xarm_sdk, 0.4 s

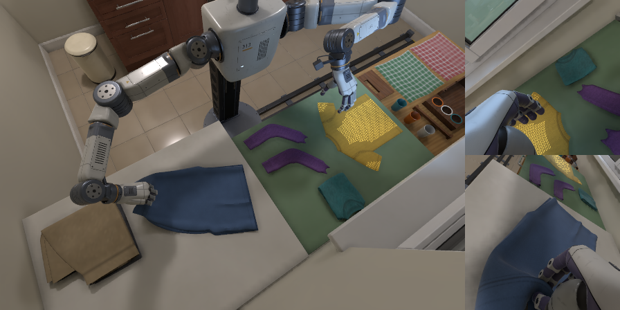R 399 -631 78, 0 -2 -100, 28 96 -2, 4, tips 15 42 122, 20 61 125, 4 61 125, -13 56 122, -27 57 109. L 454 164 212, 0 0 -100, -99 -14 0, 83, tips 15 2 125, 21 -96 125, 4 -96 125, -13 -96 122, -28 -97 106. Base. Camera 699 -446 914, -31 20 -93, 49 87 3
right.set_servo_cartesian([398.9, -630.6, 77.5, -179.0, 0.1, 163.6])
right.set_gripper_position(37)
right.move_thumb(15.3, 42.0, 122.2)
right.move_index(20.3, 61.5, 125.5)
right.move_middle(4.3, 61.0, 124.9)
right.move_ring(-12.7, 56.0, 122.3)
right.move_little(-27.3, 57.4, 109.2)
left.set_servo_cartesian([454.2, 163.9, 212.4, -179.9, 0.1, -82.2])
left.set_gripper_position(732)
left.move_thumb(14.8, 1.9, 124.6)
left.move_index(21.4, -95.7, 125.4)
left.move_middle(3.6, -95.9, 125.3)
left.move_ring(-12.5, -96.4, 121.6)
left.move_little(-27.6, -96.6, 106.3)
base.move(0.0, 0.0, 0.0)

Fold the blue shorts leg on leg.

right.set_servo_cartesian([405.9, -607.8, 106.5, -170.2, 0.2, 163.6])
right.set_gripper_position(0)
right.move_thumb(18.3, 65.3, 111.0)
right.move_index(19.7, 44.4, 119.3)
right.move_middle(4.6, 53.1, 121.7)
right.move_ring(-12.5, 54.8, 121.9)
left.set_servo_cartesian([454.4, 163.9, 212.3, -179.9, 0.1, -82.2])
left.set_gripper_position(733)
left.move_thumb(15.2, 1.5, 124.8)
left.move_index(21.3, -95.3, 125.3)
left.move_middle(3.7, -96.1, 125.3)
left.move_ring(-12.5, -96.6, 121.6)
left.move_little(-27.6, -96.7, 106.3)
